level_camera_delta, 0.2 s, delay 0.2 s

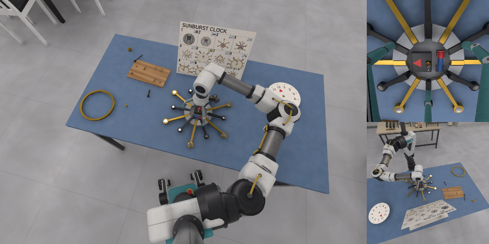R 85 909 421, -1 100 0, -70 0 -71, 164, tips 0 -88 199, 78 45 199, -75 44 200. Base. Camera 1755, 0 93 36, 100 0 0

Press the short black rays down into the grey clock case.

R501522498500500499499t500499501i501501500m499501500 B500500500
